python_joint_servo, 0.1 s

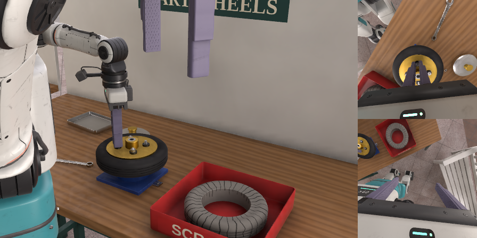R joints -2 138 47 93 148 -115 40, 280 -276 492, 0 0 -100, 0 -100 0, 128. L joints 101 62 -100 126 94 -87 -127, 360 245 118, 0 0 -100, 19 98 0, 12. Torso joints 362. Base. Camera 54 -747 620, 41 82 -39, 90 -44 1
right.servo_j([-0.031, 2.408, 0.824, 1.623, 2.585, -2.015, 0.699])
right.gripper.move(0.128)
left.servo_j([1.754, 1.076, -1.743, 2.207, 1.634, -1.516, -2.213])
left.gripper.move(0.012)
torso.move(0.362)
base.move(0.000, 0.000, 0.000)

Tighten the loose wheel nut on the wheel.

right.servo_j([-0.030, 2.406, 0.823, 1.625, 2.584, -2.014, 0.699])
left.servo_j([1.741, 1.076, -1.729, 2.211, 1.628, -1.521, -2.591])
left.gripper.move(0.022)
